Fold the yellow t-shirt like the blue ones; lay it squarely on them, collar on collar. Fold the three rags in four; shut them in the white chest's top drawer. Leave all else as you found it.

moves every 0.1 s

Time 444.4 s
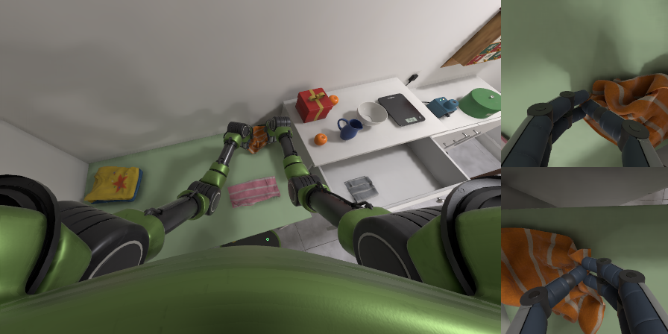C565 R526710398500600500534500406000t500494645i512505647m488504647e545641297 L491710388500600500550500587000t500506645i512497647m488496647e455644291 E500564

hold
hold
R499494497500499500500 L498495498
R499489496500498500500 L495490497
R498483494500497500500 L492483496
R498477492500497500500 L490477495
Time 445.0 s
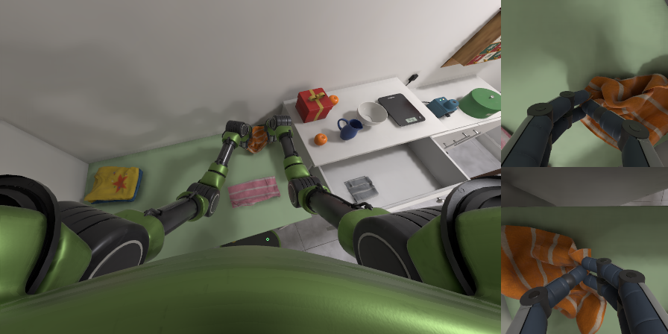C565 R525707397500600500536500407000t500494645i512505647m488504647e545642296 L489706387500600500550500587000t500506645i512497647m488496647e455645289 E500564

R498471490500496500500 L489472493
R498467488500495500500 L487468492
R498466486500494500500 L486466491
R498466486500494500500 L486466491500501500500
R498465486500495500500 L487465491
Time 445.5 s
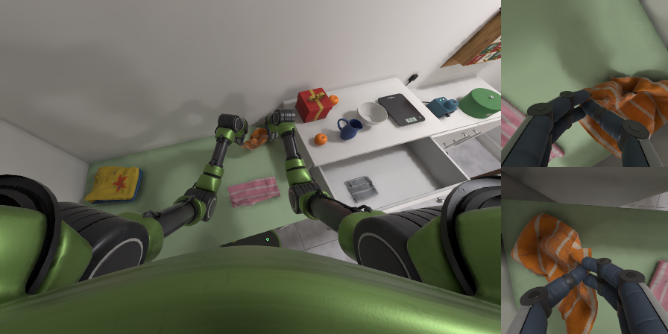C565 R525694393500600500543500409000t500494645i512505647m488504647e546645291 L484694385500600500550499586000t500506645i512497647m488496647e452647286 E500564

R498466485500495499500 L488466491
R498466485500496500500 L488466491
R498466485500496500500 L489467490
R498467484499497500500 L489467489
R498467483499497500500 L489467489500501501500
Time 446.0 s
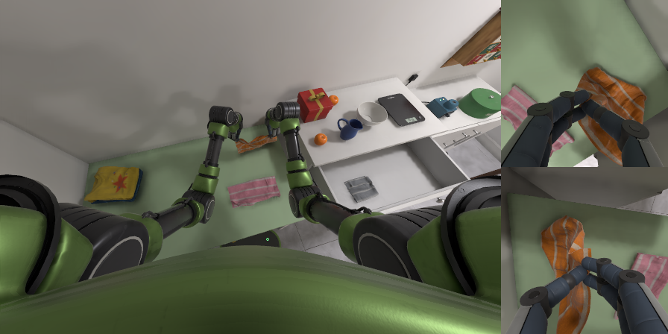C565 R524677386500600500549500413000t500494645i512505647m488504647e546646288 L478677380501600501551499586000t500506645i512497647m488496647e450648284 E500564

R498467482500497500500 L489466489
R498467482 L490467488
R498467481500498500500 L491467487
R498467481499498500500 L491467486
R498467480499497500500 L492467486499501500500
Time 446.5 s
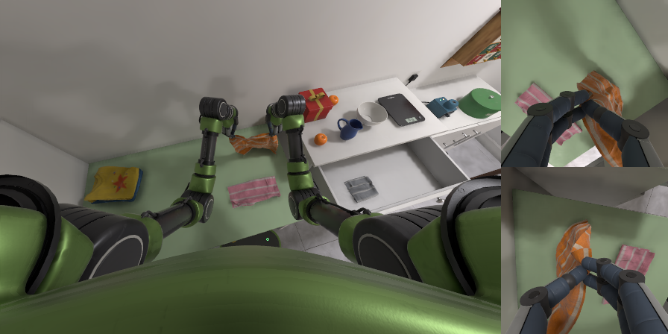C565 R523663378500600500552500414000t500494645i512505647m488504647e546647287 L474663375500600501552499586000t500505645i512497647m488496647e449648285 E500564

R497468480 L492468486
R498470481500498500500 L493471486
R498474482500498500500 L494474487
R499480485 L495480489
R499485489 L497485492
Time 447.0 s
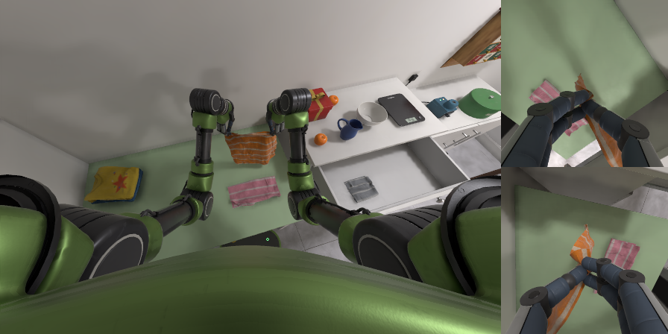C565 R522651370500600501554501416000t500494645i512505647m488504647e545647287 L471651370500600500552500585000t500505645i512497647m488496647e449647286 E500564

R499491494499499500500 L498492495
hold
hold
L500499499
hold
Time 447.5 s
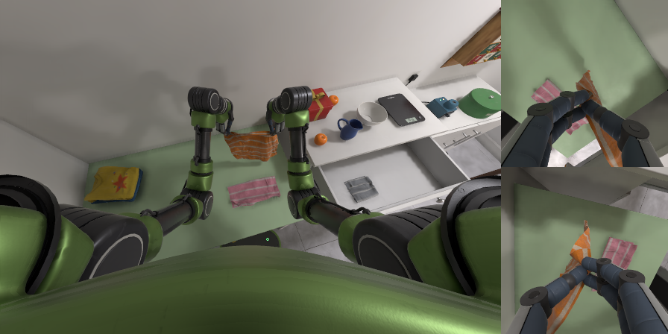C565 R522650369500600500555500416000t500494645i512505647m488504647e545646287 L471650369500600500552500585000t500505645i512497647m488496647e449647287 E500564

hold
hold
hold
hold
hold
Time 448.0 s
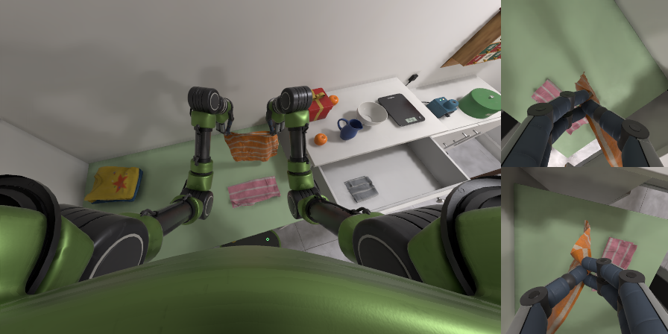C565 R522650369500600500555500416000t500494645i512505647m488504647e545646288 L471650369500600500552500585000t500505645i512497647m488496647e449647287 E500564

B499503503
B495513512
B490527524
B485540536
B482549545
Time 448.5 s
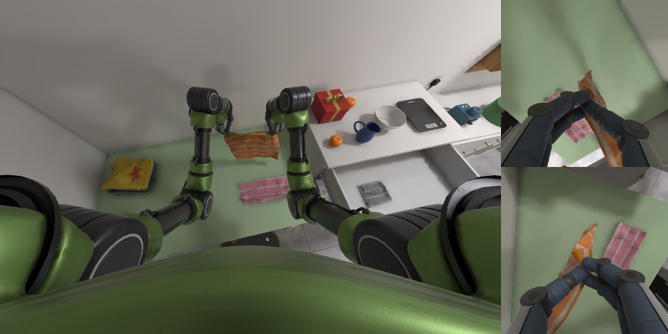C565 R520650369499600500555500417000t500494645i512505647m488504647e545646287 L469650368499600500552501585000t500505645i512498647m488496647e450647287 E500564

B479554550
R499499498501500499500 B478555551
B479551548
B483544541
B487534532
